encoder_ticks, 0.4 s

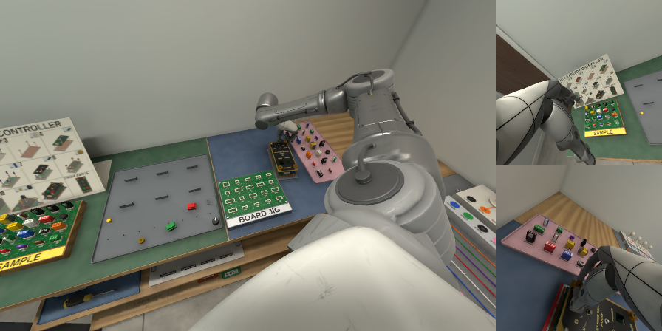R joints 51 78 -76 94 71 -95 159, 520 -614 58, 1 1 -100, -60 -80 -1, 5, tips 17 36 122, 19 65 124, 7 48 68, -11 46 60. L joints 51 73 -16 127 73 -99 54, 580 344 417, 0 0 -100, -100 0 0, 104, tips 9 10 133, 25 -112 135, 6 -113 135, -11 -113 131. Torso joints 826. Base. Head -39 48. Camera 117 -51 642, 51 -42 -75, -63 -77 0
2628,2930,1178,3121,2852,963,3857,5,17,36,122,19,65,124,7,48,68,-11,46,60,2632,2884,1865,3490,2877,918,2663,104,9,10,133,25,-112,135,6,-113,135,-11,-113,131,826,0,0,2048,1601,2598

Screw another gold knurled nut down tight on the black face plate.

2630,2922,1180,3112,2862,949,3872,0,18,45,119,20,55,120,7,48,68,-11,45,61,2631,2885,1866,3490,2878,919,2662,104,9,10,133,25,-112,135,6,-113,135,-11,-113,131,826,0,0,2048,1602,2598
